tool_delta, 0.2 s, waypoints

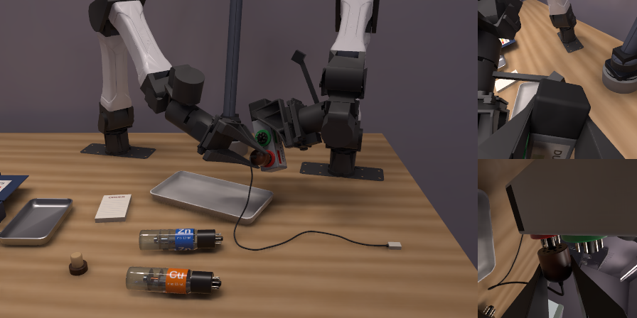R 35 375 820, 78 36 -51, 49 -86 15, 31. L 47 323 931, -85 41 33, 50 41 76, 49. Camera 1299, 0 42 91, 100 1 0

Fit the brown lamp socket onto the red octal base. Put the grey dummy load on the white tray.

R500499500500500500490 L500500500500500500490
